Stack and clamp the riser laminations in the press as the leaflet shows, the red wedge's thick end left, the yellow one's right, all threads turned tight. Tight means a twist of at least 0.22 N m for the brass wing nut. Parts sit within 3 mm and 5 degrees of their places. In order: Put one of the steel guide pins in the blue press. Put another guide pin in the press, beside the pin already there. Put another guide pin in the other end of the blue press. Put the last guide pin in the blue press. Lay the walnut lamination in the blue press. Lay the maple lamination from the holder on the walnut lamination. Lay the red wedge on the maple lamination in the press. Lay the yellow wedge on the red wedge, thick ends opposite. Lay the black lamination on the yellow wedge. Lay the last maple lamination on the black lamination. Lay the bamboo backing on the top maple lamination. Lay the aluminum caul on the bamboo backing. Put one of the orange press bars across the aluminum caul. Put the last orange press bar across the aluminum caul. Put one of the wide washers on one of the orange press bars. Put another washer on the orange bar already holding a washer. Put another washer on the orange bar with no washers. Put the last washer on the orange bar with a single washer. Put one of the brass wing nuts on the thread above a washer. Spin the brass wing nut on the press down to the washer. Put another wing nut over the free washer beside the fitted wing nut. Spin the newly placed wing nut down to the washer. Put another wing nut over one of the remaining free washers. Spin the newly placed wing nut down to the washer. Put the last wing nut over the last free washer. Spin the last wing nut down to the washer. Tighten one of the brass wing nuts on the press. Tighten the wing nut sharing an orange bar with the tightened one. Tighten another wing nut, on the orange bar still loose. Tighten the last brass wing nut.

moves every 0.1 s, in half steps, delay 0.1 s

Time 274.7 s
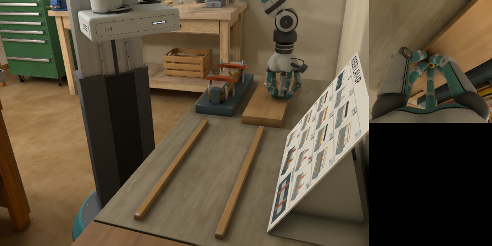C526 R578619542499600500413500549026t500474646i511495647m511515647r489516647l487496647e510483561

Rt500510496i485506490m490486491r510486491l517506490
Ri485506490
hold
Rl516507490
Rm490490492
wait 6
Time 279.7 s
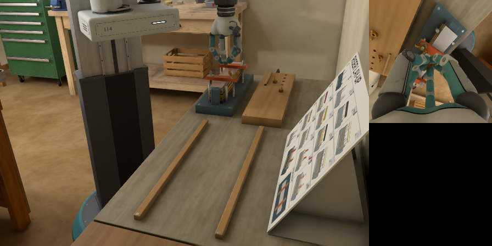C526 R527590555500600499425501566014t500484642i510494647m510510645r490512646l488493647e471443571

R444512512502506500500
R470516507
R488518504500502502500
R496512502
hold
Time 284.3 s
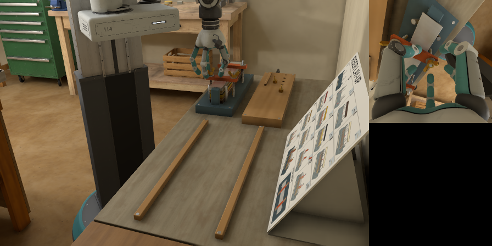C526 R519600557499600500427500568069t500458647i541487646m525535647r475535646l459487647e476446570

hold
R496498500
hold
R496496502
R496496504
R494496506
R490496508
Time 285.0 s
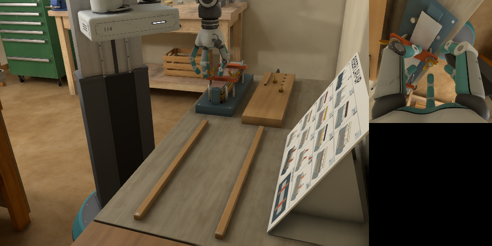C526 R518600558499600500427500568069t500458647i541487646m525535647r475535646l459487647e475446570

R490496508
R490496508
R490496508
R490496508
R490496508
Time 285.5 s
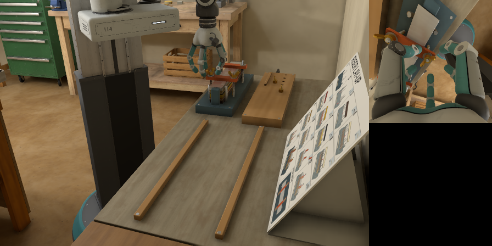C526 R516599560499600500427500568069t500458647i541487646m525535647r475535646l459487647e473444572

R490496506
R482496499
R470498491
R462500495
R460500507
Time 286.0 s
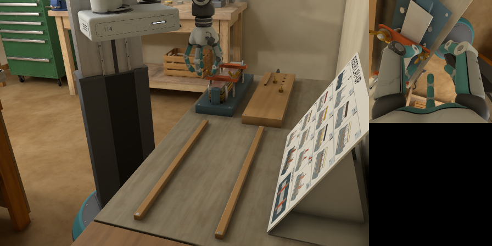C526 R511599560500600500427500568069t500458647i541487646m525535647r475535646l459487647e470443571

R469498523
R479498533
R493500538
R509500536t500503499
R523500529t500504499
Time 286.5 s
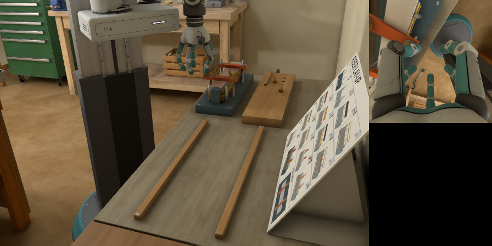C526 R506599566500600499427500568071t500455647i541487646m525535647r475535646l459487647e469442574

R534498517
R538498499t500501500
R537500483
R525500471t500497501
R511500462t500496501
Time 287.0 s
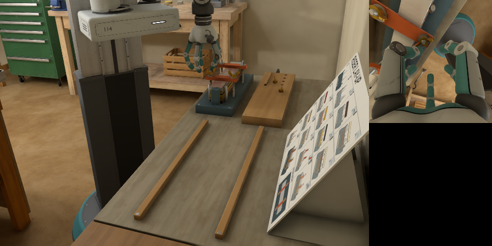C526 R515599568499600499427500568067t500461646i541487646m525535647r475535646l459487647e473444575

R495498462t500495501
R479498467t500495501
R467498479
R460500491
R462500507
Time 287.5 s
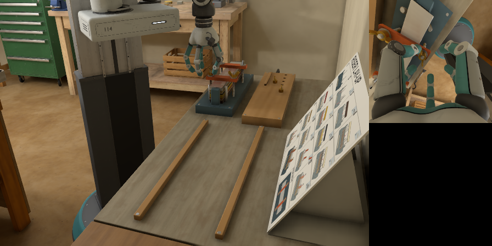C526 R511599560500600500427500568071t500455647i541487646m525535647r475535646l459487647e471443571

R467500523
R477498533t500503500
R491498538t500504499
R509500536t500505499
R523500529t500506499
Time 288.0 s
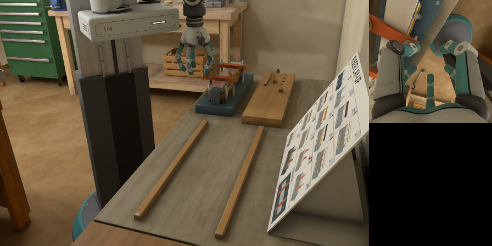C526 R506599567499600499427500569072t500453647i541487646m525535647r475535646l459487647e469442575

R534498515t500505499
R540498501
R536500485
R527500473t500497501
R511500464
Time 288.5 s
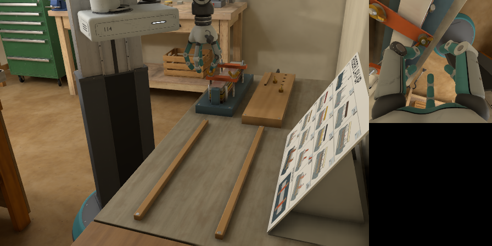C526 R514599568499600499427500569066t500462645i541487646m525535647r475535646l459487647e473444576

R497498460t500495501
R479498465t500495501
R467498477t500495501
R460500493
R460500507
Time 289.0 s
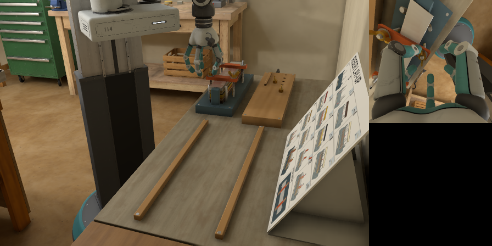C526 R512599560500600500427500568070t500456647i541487646m525535647r475535646l459487647e472444571

R467500521
R479500533t500503500
R493500538
R507498536t500505499
R523498529t500506499
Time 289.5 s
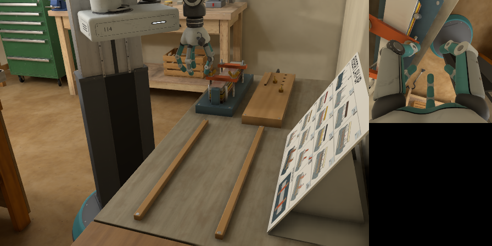C526 R506600566499600499427500569072t500453648i541487646m525535647r475535646l459487647e469442574

R535500519
R538500501
R536498485
R525498471t500497500
R513500462t500495501
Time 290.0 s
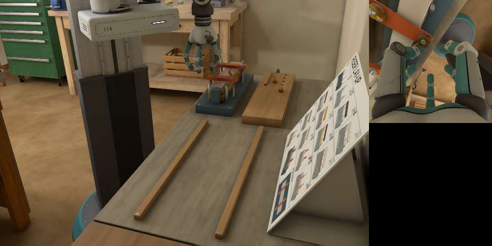C526 R514599569499600499427500569066t500462646i541487646m525535647r475535646l459487647e473444576

R497500462t500494501
R481500465t500494501
R481498477t500495501
R488498490
hold
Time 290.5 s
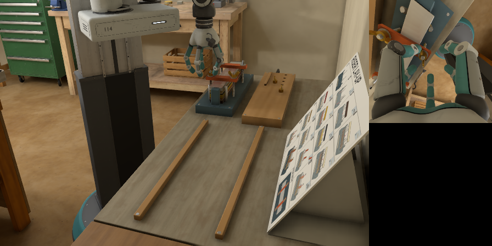C526 R513600560500600500427500568071t500454647i541487646m525535647r475535646l459487647e473444571

Rt500501500
hold
R486498500t500502499
R470498501t500503499
R462500509t500504499
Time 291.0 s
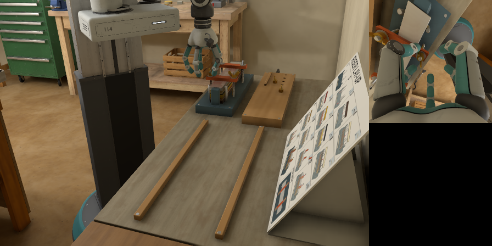C526 R511600560500600500427500568073t500452647i541487646m525535647r475535646l459487647e471443571

R463500523t500507499
R477498533
R493498538t500501500
R509500534
R521500529
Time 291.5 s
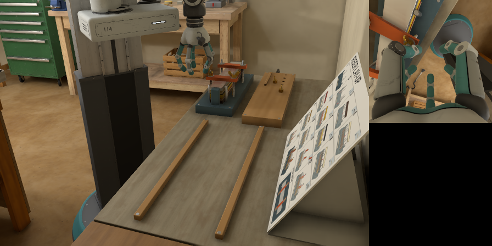C526 R506600567500600499427500568069t500458646i541487646m525535647r475535646l459487647e470442574

R530500515t500499500
R538498501
R536498485
R529500473t500496501
R513500462t500495501
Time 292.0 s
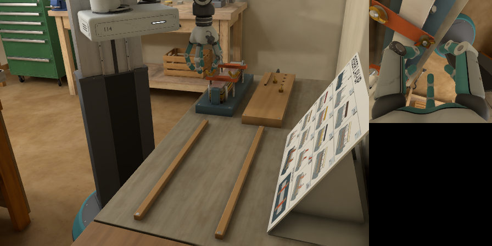C526 R514600568499600499427500569067t500461645i541487646m525535647r475535646l459487647e473444576

R499500458t500493502
R491500470
Rt500495501
hold
R496498500
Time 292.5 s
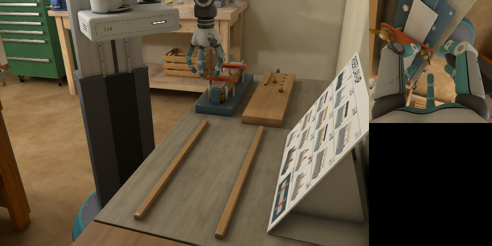C526 R515600561499600500427500568072t500453647i541487646m525535647r475535646l459487647e474445572

Rt500501500
R498486500t500502500
R498470500t500501500m499498500
R512460498500516500500i496501500m497496499r502497500l504501500
R532458497500540500500t500500499i493502500m496495499r504494500l507502500
R556470498500566500500i491503500m496495499r504495500l505502500
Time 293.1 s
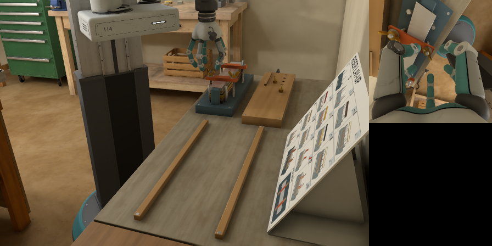C526 R518592561499600500437500578067t500454647i538487646m523532647r476533646l462487647e469442573

R572486496500586498500i496502500m497496500r503496500l505502500
R580496494500596498500i496502500m498496500r503496500l505502500
R582498492500598500500t500503500i496501499m498497499r502497499l504501499
R580496494500600500500t500500501i499500500m500500501r500499500l501500500
R582496494500602498500t500503500i499500500m499499500r501499500l501500500
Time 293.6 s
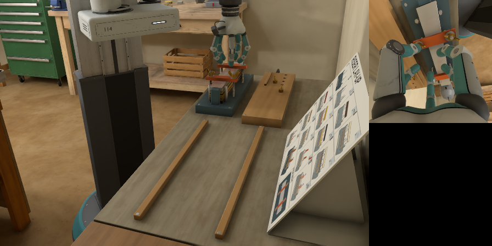C526 R538591560499600500511500599058t500456646i532490646m520527646r480527646l468490646e477446573

R584500495500602498500t500506500
R584514495500602498500t500510500m499499500
R584528495500602498500t500505499i495502498m497496498r503496498l505502498
R584540495500602498500t500515494i478507490m486481490r513481490l522507490
R582546494500602498500t500502500i500500501m500500501r500500501l500500501
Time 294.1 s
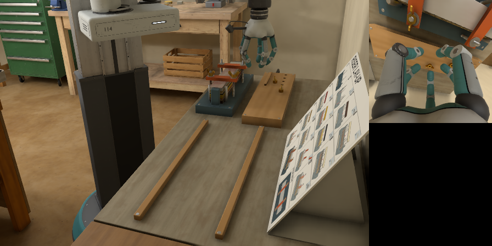C526 R564596558499600500592501538043t500465645i526492644m516522644r484522644l474492644e495460571

R574546494500594498500t500501500i501500501m500500501r500500501l500500501
R564542496500582498500t500497503i512496505m507510505r493510505l488496505
R550534498500566498500m504506502
R536528497500548498500
R520526499500526498500
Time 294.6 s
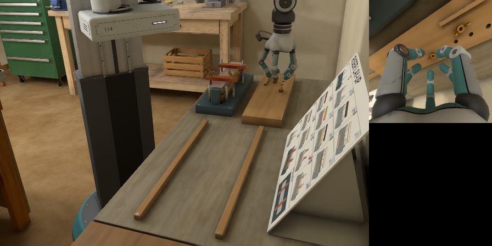C526 R580607557499600500596501473047t500467646i530490646m518525646r482525646l470490646e506473570

R506522500500510498500
R500510502
R496502502
R496498500
hold
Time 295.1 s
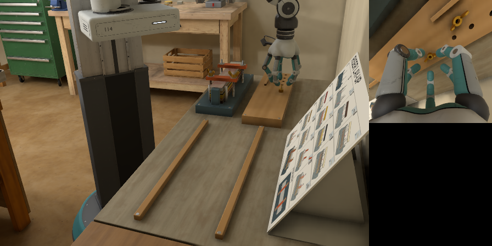C526 R582611557500600500594500465049t500467646i531490647m519526647r481526647l469490647e509478569

hold
hold
R496502502t500503500i497501500m498497500r502497500l503501500
R496508502t500502499i497501499m498497499r502497499l503501499
R494514502t500506498i492503497m495493497r505493497l508503497
R494516502t500502500i498501500m499499500r501499500l502501500
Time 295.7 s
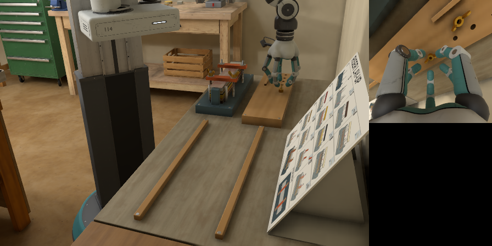C526 R582613557500600500594500465044t500470646i529491646m517524646r483524646l471491646e509479569

R496520502498502500500t500501500i497501499m498497499r502498499l503501499
R496524500t500504499i494502498m496494498r504494498l506502498
R496520500t500499501i501499501m501501501r499501501l499500501
R498514500t500503499i497501499m498497499r502497499l503501499
Rt500498501i504498502m503504502r497504502l496498502
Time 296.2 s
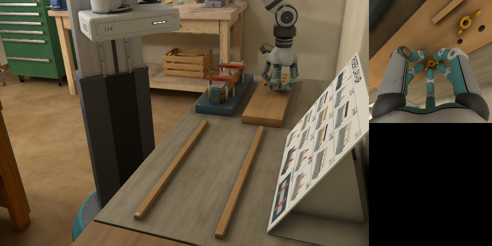C526 R581619557500600499593500464034t500473646i524492645m514520645r486520645l476492645e511482569

R498502502
Rt500499502i502500502m501501502r499501502l498499502
Rt500503501i497501501m498497501r502498501l503501501
Rt500504500
Rt500506500i495502500m497496500r503496500l505502500
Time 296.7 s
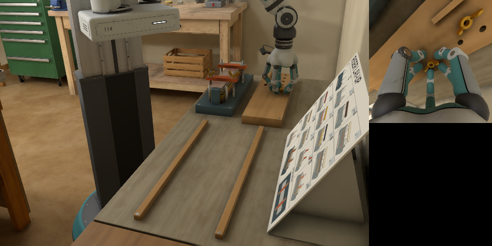C526 R582619557500600499593500464036t500473647i525492647m515521647r485521647l475492647e511483569

Rt500505500i495502500m497495500r503495500l505502500
R496498500t500505500i495502500m497495500r503495500l505502500
Rt500505500i495502500m497495500r503495500l505502500
Rt500505500i495502500m496495500r504495500l506502500
Rt500505500i495502500m496495500r504495500l506502500
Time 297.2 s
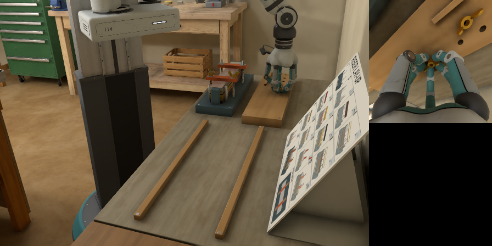C526 R582619557500600499593500464021t500481647i518494647m511515647r489515647l482494647e511483569

Rt500505499i494502499m499499499r501499499l506502499
Rt500505500i493502499l507503499
Rt500505500i493503499l507503499
Rt500504500i494503499l506503499
Rt500505500i498502499l502501499
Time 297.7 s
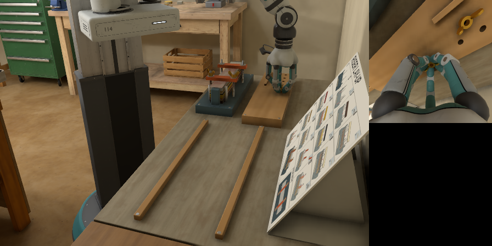C526 R581619557500600499593500464016t500488647i513495648m511515647r489515647l488495648e511483569

Rt500503498i495502497m497496498r503496498l506502497
Rt500506496i489504493m493491494r507491494l511504493
Rt500510493i484505490m490486491r510486491l517505490
Ri483506490m490486491r510486491l518506489
Rt500510494
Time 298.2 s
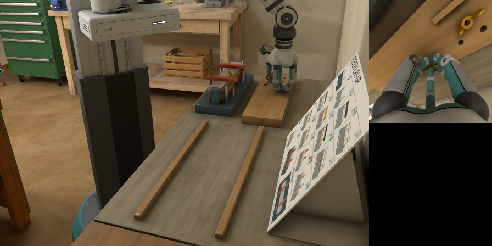C526 R581619557500600499593500464013t500490646i511496647m511513646r490514647l489496647e511483569

hold
hold
R498486502i484505490
R498472502
R496458502500498498500
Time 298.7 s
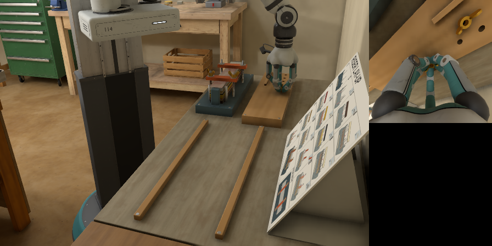C526 R582618557500600499593500464013t500491646i511496647m511513647r489513647l489496647e511482569

R490452506500494500500
R477452517500484500500
R463456533500472500500m489488491r511488491l517505489
R446454550500456500500
R432450562500444502500
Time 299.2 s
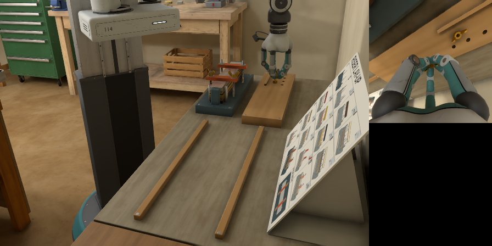C526 R574605563501600499599499486013t500491646i511496647m511513647r490514647l489496647e503468573

R424448568500438502500
R424450568500438502500
R430458562500442500500
R438466554500448500500
R451482545500458502500
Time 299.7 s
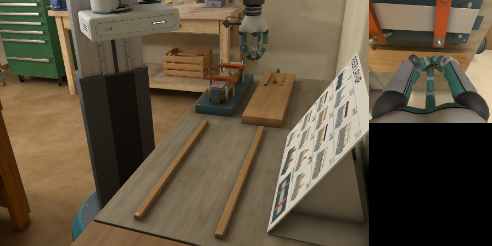C526 R557594579501600499593499536013t500490646i511497647m511513647r490514647l489497647e490455580

R463498533502470502500
R479510517502484502500m488489491l517504489
R492516504
R498512500
R498502500500500500500
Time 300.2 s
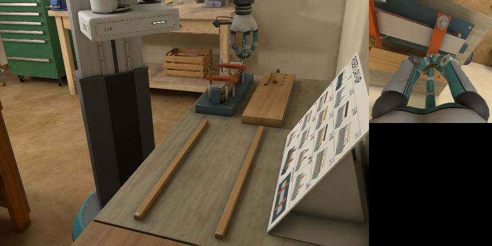C526 R551595585500600500585500553013t500490646i511496647m510514647r490514647l489496647e487452584

hold
hold
hold
hold
hold
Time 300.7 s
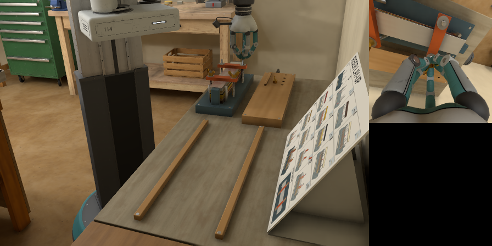C526 R550595585500600500585500553013t500490646i511497647m510514647r490514647l489496647e487452584

hold
R498504500
R498510498
R498512498
R498510500i485506490r512489491
